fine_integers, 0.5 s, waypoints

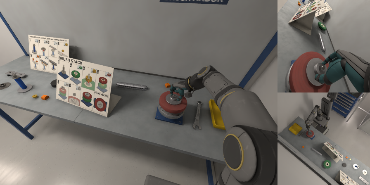R 512 119 172, 0 0 -100, 67 74 0, 20, tips 12 18 104, 13 64 105, 5 36 56. Base. Head 16 43. Camera 20 181 625, 71 20 -68, 27 -96 0
51200,11853,17222,11228,29322,46,1977,1208,1788,10396,1267,6400,10529,550,3649,5567,0,0,0,2720,7469

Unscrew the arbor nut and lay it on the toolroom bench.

48921,11312,17226,15123,27514,56,4840,1239,-188,10417,1239,8092,10530,550,3649,6173,-7,-63,-5,2694,7468
